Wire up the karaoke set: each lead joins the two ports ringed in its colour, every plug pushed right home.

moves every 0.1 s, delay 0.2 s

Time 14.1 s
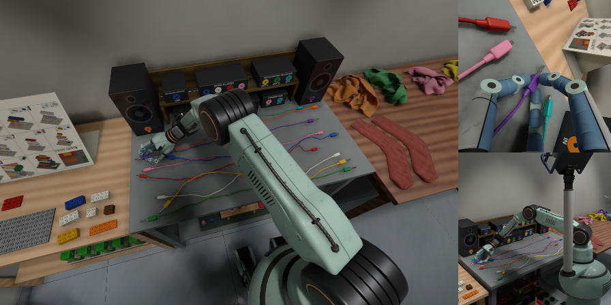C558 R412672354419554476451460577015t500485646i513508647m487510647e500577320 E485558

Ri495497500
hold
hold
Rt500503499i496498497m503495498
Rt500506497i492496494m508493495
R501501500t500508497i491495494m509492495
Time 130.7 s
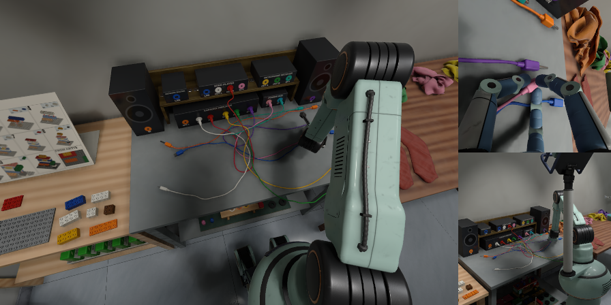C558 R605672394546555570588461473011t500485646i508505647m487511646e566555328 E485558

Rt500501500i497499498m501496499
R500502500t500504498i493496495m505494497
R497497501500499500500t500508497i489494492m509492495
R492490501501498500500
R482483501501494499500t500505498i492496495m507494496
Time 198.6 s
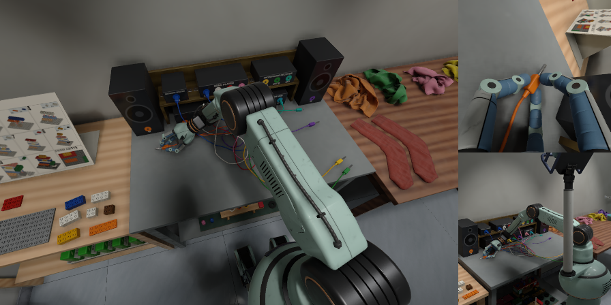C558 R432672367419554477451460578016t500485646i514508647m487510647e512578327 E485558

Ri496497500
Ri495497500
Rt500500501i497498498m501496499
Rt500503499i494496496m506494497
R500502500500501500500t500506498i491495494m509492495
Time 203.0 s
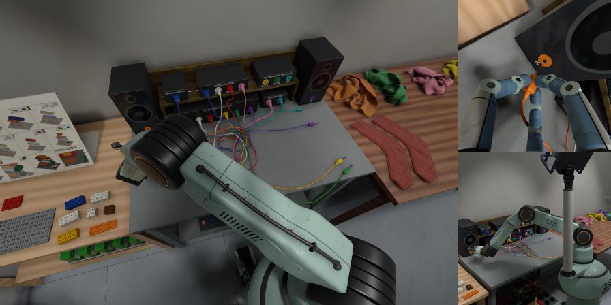C558 R413664369482548586580456542010t500485645i508504646m488509646e477569292 E485558

R497500508498507500500t500504499i494497497m506495497
R496500507498505500500
R497500506499503500500
R498500506
R498500506
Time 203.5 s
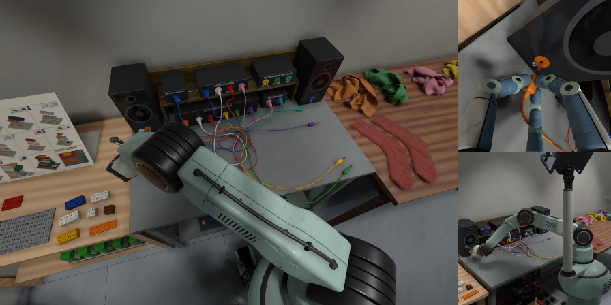C558 R412664373491551586584457534010t500485646i507504646m488509646e475574292 E485558

R499500505
R499500503
hold
hold
hold
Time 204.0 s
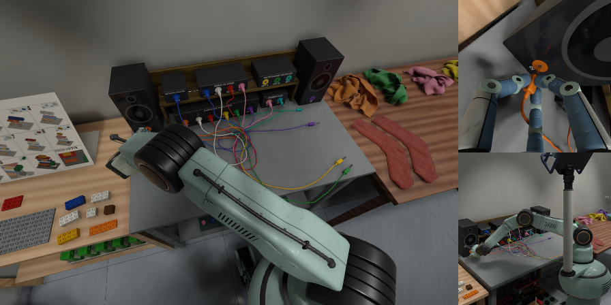C558 R411665375492551586584457534009t500485646i507504646m488509647e475576293 E485558

R500500502t500506498i492496496m508493496
R499500505t500510495i488493492m513490492
R498500507t500511495i486492491m515489491
R498500509
R498501510t500512494i484491489m517488489
R498501509t500514493i482490488m519487488
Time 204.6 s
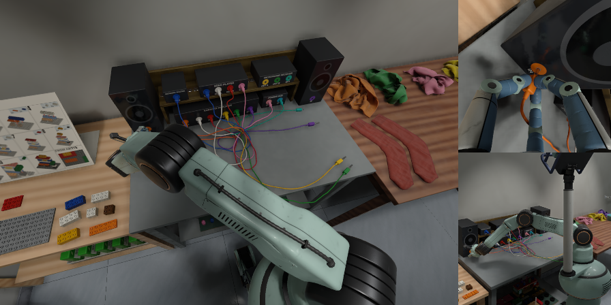C558 R410664378492551586584457534008t500486646i506503646m488509646e475577294 E485558

R498501509t500516492i481489486m521486486
R498501510
R498502510
R499502509
R499502507
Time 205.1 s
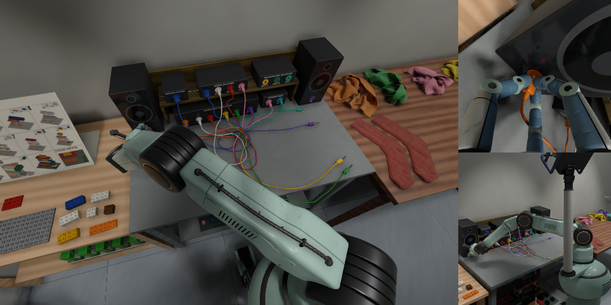C558 R409664381492551586584457533007t500486645i505503645m488509646e475579295 E485558

R499502508
hold
hold
R500501503t500508496i490494494m511493494
R500500499t500501500i499500500m501500500
R500500499t500498500i502501500m498501500
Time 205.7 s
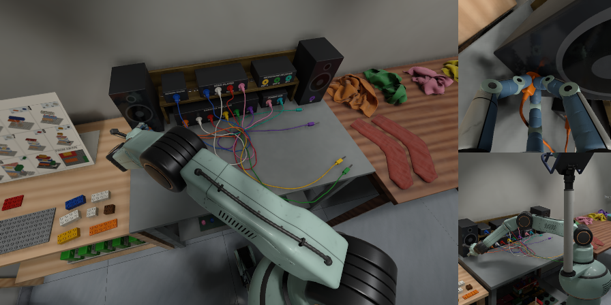C557 R409664382492551586584457534007t500486645i505503645m488508646e475580296 E485558

R501500499t500496500i503502500m496502500
R501500498t500494500i510506500m495502500
Rt500493500i510506500
R500500498t500497501i508505501m498500500
Rt500500501i505502501
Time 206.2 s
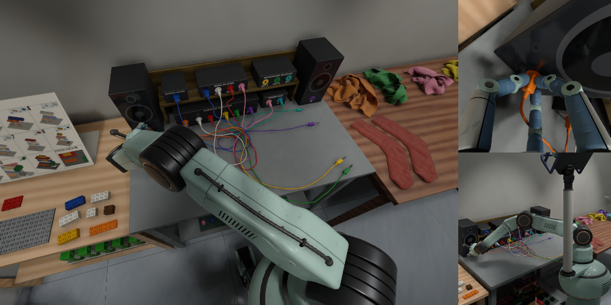C558 R410664381492551586584457533016t500482646i509505645m484511647e475579295 E485558

hold
Rt500501500m500499500
R500499499
R502494495
R505489489
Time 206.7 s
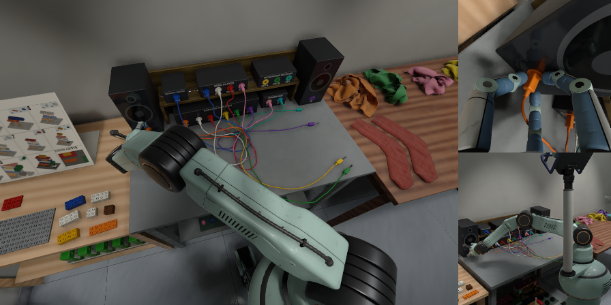C558 R410664380492551586584457533025t500479647i517510646m482511647e475579295 E485558

R513482481
R521477477499501500500
R528475477499506503500
R532476477498512507500
R534478479498516509500
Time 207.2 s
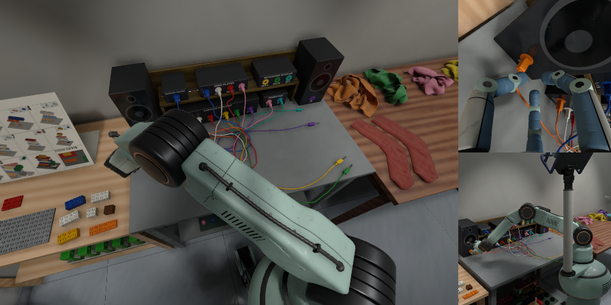C558 R417655371492551586585458533025t500479647i517510646m482510647e478566292 E485558

R535480482498517509500
R535481485499517509500
R536481486499517509500
R538482487499517509500
R539483488499517509500
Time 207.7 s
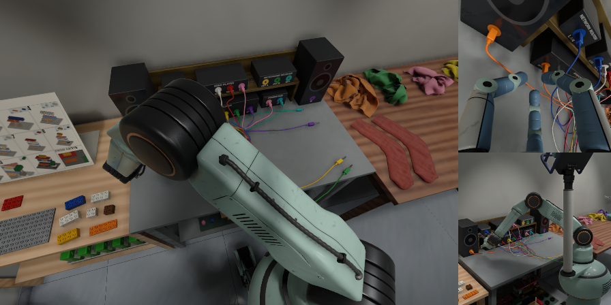C558 R436644361507554584597475508025t500479647i517510646m482510647e485548287 E485558

R539484491500518509500
R540484492500518509500
R541485493500517510500
R541486495500517510500
R542487497501517509500
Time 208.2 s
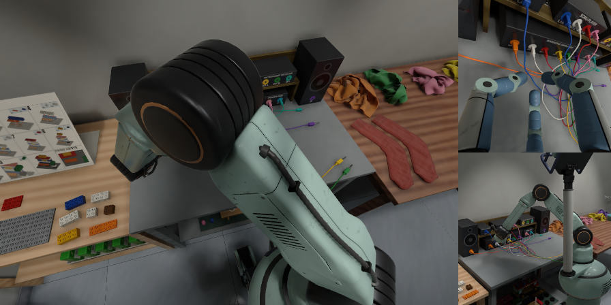C558 R458635355522557579597493478025t500479647i517510646m482510647e495534284 E485558

R541488498501517509500
R542489500501517509500
R543490502502517509500
R542491504502517509500
R542493505502517509500
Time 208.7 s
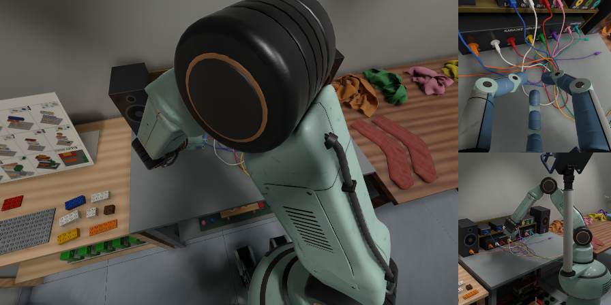C558 R481628354534561571586511449025t500479647i517510646m482510647e507524283 E485558

R543494508503517509500
R542495510503516509500
R541497511503516509500
R540499513503516508500
R540500515503516508500
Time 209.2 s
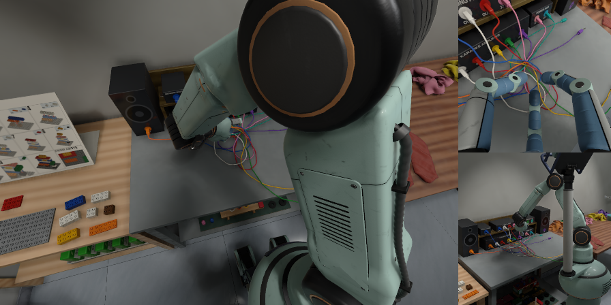C558 R505625358543565562562528427025t500479647i517510646m482510647e520518284 E485558

R540502517504517509500
R539503519505517509500
R537504520505516508500
R536506522505516508500
R535509523505515508500
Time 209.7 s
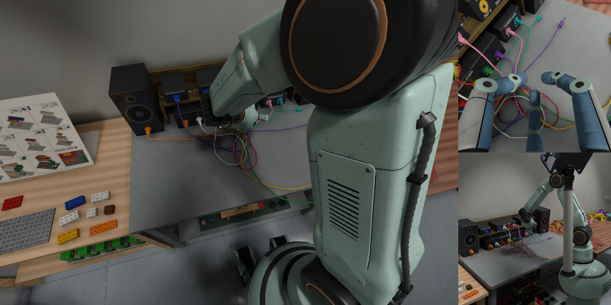C558 R527626367550569552531542415025t500479647i517510646m482510647e528517288 E485558

R534511525505515508500
R532511526505516507500
R531512526506516507500
R530514527506516507500
R529515528506516507500
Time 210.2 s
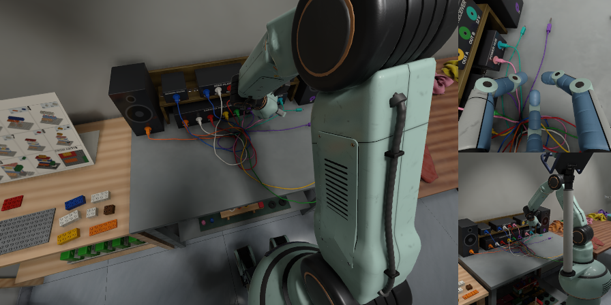C558 R547632381554573543497552415025t500479647i517510646m482510647e533522298 E485558

R528516529507516507500
R526518529507515507500
R525519529507515507500
R525520529508516506500
R524521529508516506500
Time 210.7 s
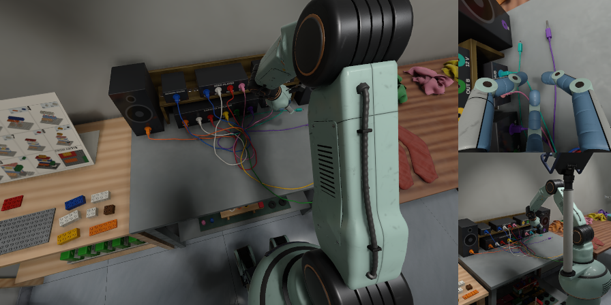C558 R562641397555576535464559428025t500479647i517510646m482510647e538532312 E485558

R522523529508515506500
R521523529508515506500
R520522527507514505500
R517520523507512504500
R514517519506510504500
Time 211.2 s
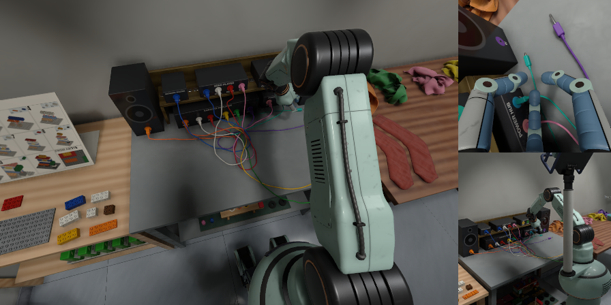C558 R575653413555578529438562451025t500479647i517510646m482510647e544549325 E485558

R511515516505509503500
R507509509
R502503503501501500500
hold
hold
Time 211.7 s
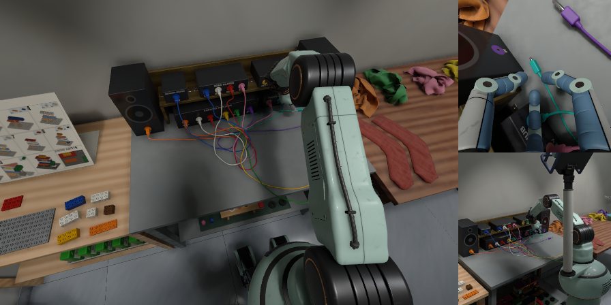C558 R581660421556579526429561466025t500479647i517510646m482510647e547563332 E485558

R499500500
hold
R499500500
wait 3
R505501503
R511504507
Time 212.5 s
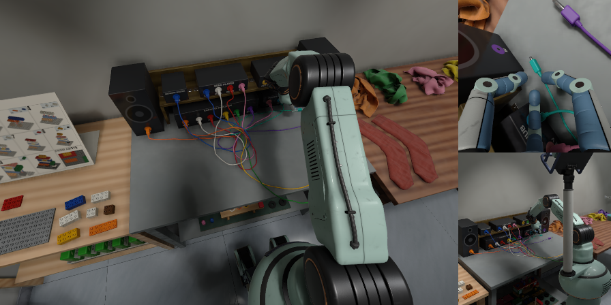C558 R581660421556579526429561466025t500479647i517510646m482510647e547563332 E485558

R516509509
R517512509
R513515507
R508517505
R504516502
